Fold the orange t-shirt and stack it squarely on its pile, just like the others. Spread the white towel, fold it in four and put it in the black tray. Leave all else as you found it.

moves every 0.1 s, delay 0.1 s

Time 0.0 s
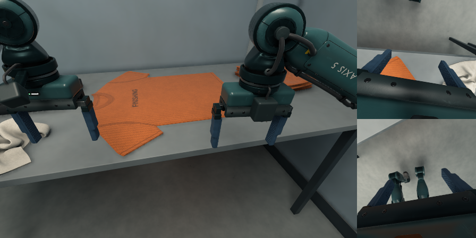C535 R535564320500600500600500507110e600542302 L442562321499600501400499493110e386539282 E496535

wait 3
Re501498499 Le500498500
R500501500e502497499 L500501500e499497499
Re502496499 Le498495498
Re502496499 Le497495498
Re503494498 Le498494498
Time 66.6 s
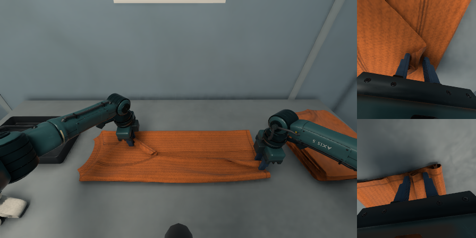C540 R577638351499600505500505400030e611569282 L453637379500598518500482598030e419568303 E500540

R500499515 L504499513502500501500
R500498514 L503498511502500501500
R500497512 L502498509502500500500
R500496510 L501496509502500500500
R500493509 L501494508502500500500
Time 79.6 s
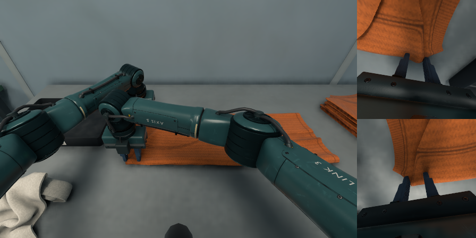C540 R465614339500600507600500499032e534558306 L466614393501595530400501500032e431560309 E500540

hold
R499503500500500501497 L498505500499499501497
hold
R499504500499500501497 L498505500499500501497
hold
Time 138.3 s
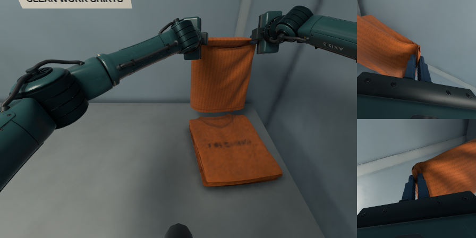C541 R569546418496541591505591460007e599527298 L519546412526529592496405531007e448540312 E500540

hold
L500500500
hold
hold
hold
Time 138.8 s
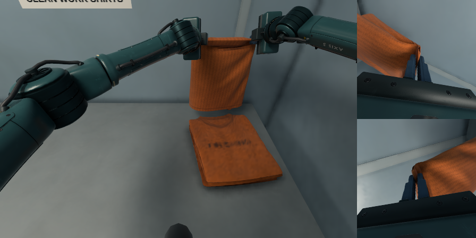C541 R569546418496541591505591460007e599527298 L519546412527529592497405531007e448541312 E500540

hold
hold
hold
hold
hold
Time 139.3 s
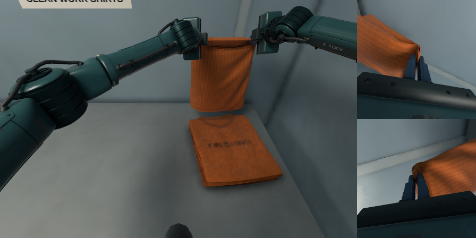C541 R569546418496541591505591460007e599527298 L519546412527529592496405531007e448541312 E500540

hold
hold
hold
hold
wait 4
R501503497499500499500 L500503498499499500500
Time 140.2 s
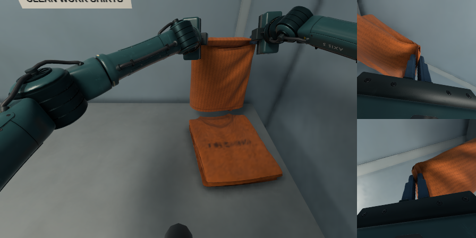C541 R569546418496541591505591460007e599527298 L519546412527529592496405531007e448541312 E500540

R502507495498500499500 L501507495
R504512492497501499500 L503512492498499500500
R504515490495501499500 L502515490497499500500
R504517488494500499500e507498495 L502517488496499500500e494504501
R504517486494500499500 L502517486496498500500
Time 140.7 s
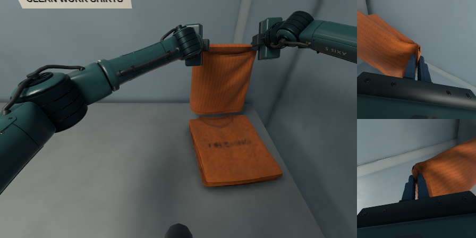C541 R570552414497546589506589454007e601528297 L520551408525533591496406535007e447543312 E500540

R504517485495500499500 L503517485496498500500
R504517484495500499500 L503517485495499499500
R503517484494500499500 L503517484495499499500
R503517484494500499500 L503516483495499500500
R502516483494500499500 L502516483495499500500
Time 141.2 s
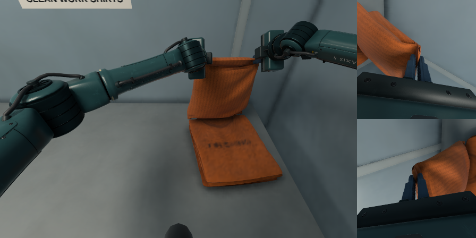C541 R572561406497555583507583445007e606528294 L522561400523540589495410542007e445546312 E500540

R503516483494500499500 L502517483495499500500
R502516483494500499500 L502517483495499500500
R503516483494500499500 L503516483495499500500
R503516483494500499500 L503516483495499500500
R503516483494500499500 L503516483495499499500
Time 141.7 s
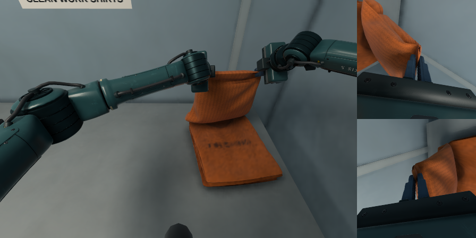C541 R573569397498564577508577437007e610529290 L523569391521548585494414550007e443549312 E500540

R503517483493500499500 L502516484495499500500
R503517483493500499500 L502516484495499500500
R503517484494500499500 L503517483495499500500e500503500
R503517484494500499500e505499494 L503517483495499500500
R503516483493500499500 L503516484495499500500
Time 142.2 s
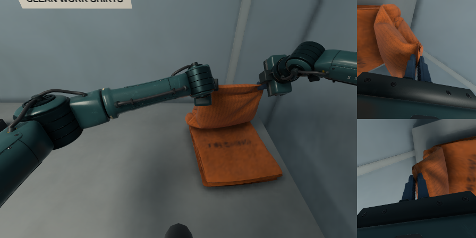C541 R574578388499572570509569428007e614530287 L524578382520555581493418557007e443553311 E500540

R503515483493500499500 L502517484495499500500
R502516484494500499500 L503517483495499500500
R503517484494500499500 L503516483495499500500
R503515485494500499500 L503514485495499500500
R502512488495500500500 L502513488495499500500
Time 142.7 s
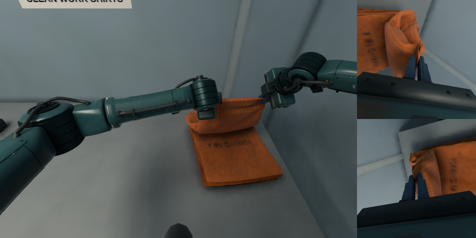C541 R576587380500579561510561421007e616531285 L526586374519562576492424564007e443556310 E500540

R501509491496500500500 L501510491
R501507493 L501506494498500500500
L500503497
R500501499499500500500 L501501498499500500500
hold
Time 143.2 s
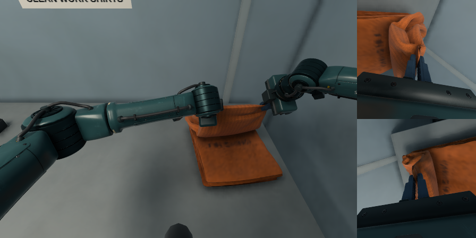C540 R576590376500582558510557419007e617532283 L526590370518565574492426567007e443558310 E500540

L500500500
hold
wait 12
R501502497498500500500 L500502497499500500500
R501505494496500499500 L501505494497500500500
R502509491495500499500 L501509490496499500500
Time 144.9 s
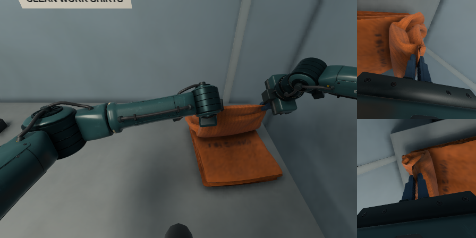C541 R576591376500583556510556418007e617532284 L526591370518566573492427568007e443558310 E500540

R502512488494500500500 L502512488495499501500
R502513486493499500500 L502514486495499501500
R502514485493499499500 L502514485494499500500
R502514485493500499500 L502514485494499500500
R502514485492500499500 L502514485494499501500
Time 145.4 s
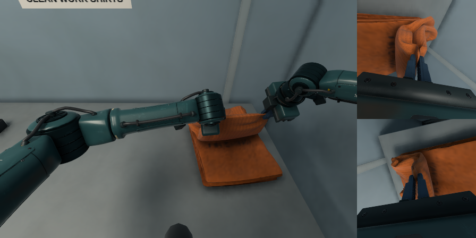C541 R577597370501588547511547412007e618533283 L527597363516572568491433573007e444561309 E500540

R503514484492500500500 L502514485494499501500
R503515484492499500500 L502514485493499500500
R502515485493500499500 L502514484493499500500
R502514485493500499500 L502515484494499501500
R502514485493500500500 L502515485494499501500
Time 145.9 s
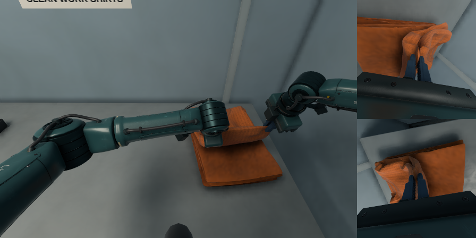C540 R578604362501594535512535407007e618535282 L528604356515579560490441580007e446565308 E500540

R502514484493500500500e500500500 L503514485494499500500
R502514485493500500500 L502514485494499500500
R501513485494499500500 L501514485494499500500
R503515484494500499500 L502515484494500500500
R502514485493500499500 L502514484494500500500e502504498
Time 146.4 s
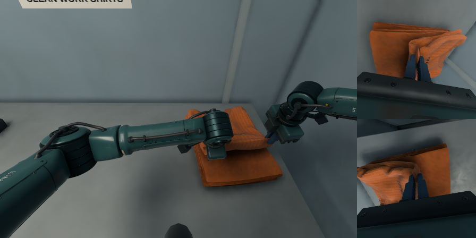C541 R579612354501597524512524404007e619536282 L529612348513585551489450586007e448569307 E500540

R502512487494500500500 L502512487495500501500
R501510489495500500500 L501510489496499500500
R502509490496500500500 L501509491496499500500
R501506494497500500500 L501506494497500500500
R500503497 L501503497
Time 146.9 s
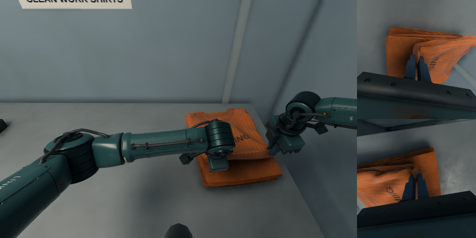C541 R580618347502599515512515402007e619538282 L530618341512589544489457590007e448572305 E500540

hold
hold
hold
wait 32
R501501497 L500501498
R501503495 L501503496499500500500
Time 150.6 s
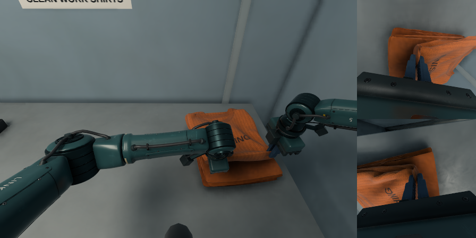C541 R580619346502599514512514402007e619538282 L530619340512589543489458590007e449572305 E500540

R502505493 L501505494
R502506492 L502506492498500500500
R502507491 L502507491
R502509491 L502508491498499499500
R501510492 L501509492498499499500
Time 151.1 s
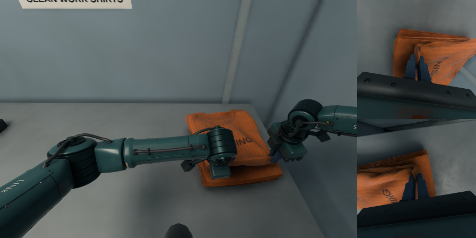C541 R581622343502599514512514402007e621539280 L531622337512590542489460591007e449574304 E500540

R501509493 L501510493498500500500
R502508493 L501509494
R502508494 L501508495498500500500
R501507496 L501506496
R500505497 L501505497
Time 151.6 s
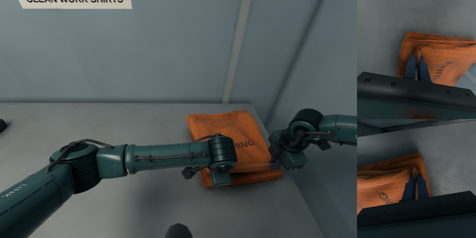C540 R582626340502599514512514402007e622540278 L532626334512591539488462592007e450576303 E500540

hold
R501503498 L500503498
hold
hold
R500500500500500500500 L500500500500500500500
hold
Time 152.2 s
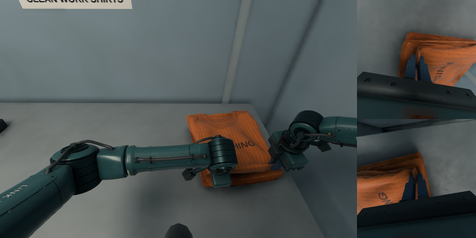C540 R582627339502599515512515402007e622541278 L532627333512591540488461592007e450577303 E500540

R500501500499500500500 L500501500499500500500
hold
R500500500500500500500 L500500500500500500500
hold
hold
